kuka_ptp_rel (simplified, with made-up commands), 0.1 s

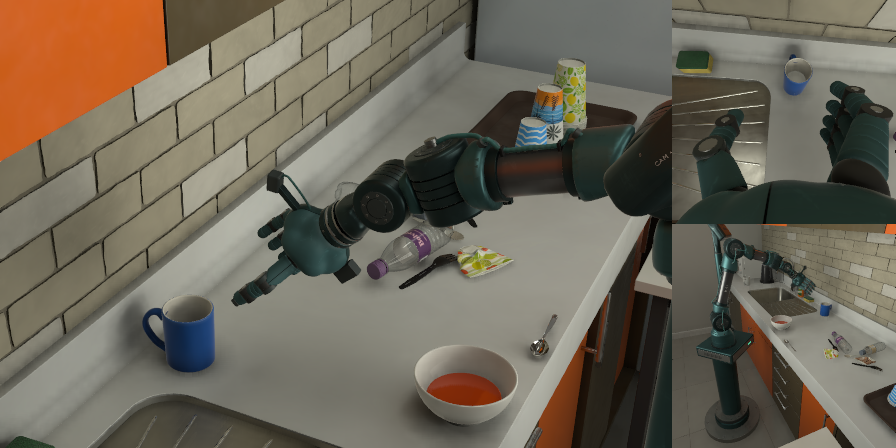R joints -45 12 105 0 14 84, 484 461 231, 53 52 -66, 75 -66 8, 102, tips 0 -61 145, 35 59 147, 12 59 147, -12 59 147, -35 59 147. Camera -797 786 1042, 83 -28 -49, -31 -95 1

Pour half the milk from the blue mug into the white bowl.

PTP_REL {A1 1.31, A2 2.69, A3 -2.32, A4 -1.18, A5 0.55, A6 0.63}
GRIP(102.7)
